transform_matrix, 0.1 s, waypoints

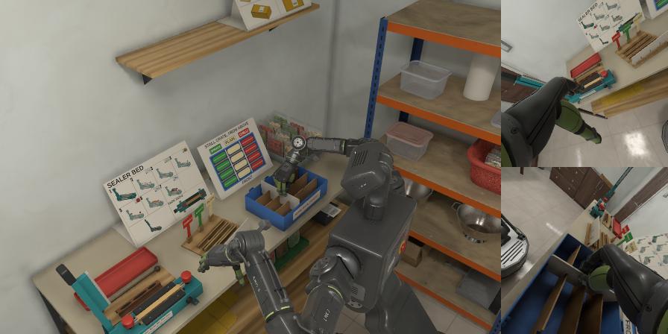R 500 -283 104, -1 11 -99, 10 99 11, 0, tips 15 42 124, 22 54 126, 7 54 124, -9 38 59, -21 41 52. L 308 359 344, 0 0 -100, -100 0 0, 96, tips 15 12 123, 21 -106 124, 4 -106 125, -13 -107 122, -28 -104 102. Base. Camera -273 989 1361, 48 -64 -60, -81 -58 -4
right matrix: -0.995 0.097 -0.014 0.500 0.095 0.989 0.113 -0.283 0.025 0.111 -0.994 0.104; gripper: 0.000; thumb: 0.015 0.042 0.124; index: 0.022 0.054 0.126; middle: 0.007 0.054 0.124; ring: -0.009 0.038 0.059; little: -0.021 0.041 0.052
left matrix: 0.000 -1.000 -0.001 0.308 -1.000 0.000 -0.001 0.359 0.001 0.001 -1.000 0.344; gripper: 0.096; thumb: 0.015 0.012 0.123; index: 0.021 -0.106 0.124; middle: 0.004 -0.106 0.125; ring: -0.013 -0.107 0.122; little: -0.028 -0.104 0.102
base: 0.000 0.000 0.000

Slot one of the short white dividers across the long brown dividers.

right matrix: -0.995 0.096 -0.002 0.500 0.095 0.989 0.116 -0.284 0.013 0.115 -0.993 0.076; thumb: 0.021 0.080 0.102; index: 0.019 0.033 0.116; middle: 0.004 0.037 0.114
left matrix: 0.000 -1.000 0.000 0.308 -1.000 0.000 -0.001 0.360 0.001 0.000 -1.000 0.344
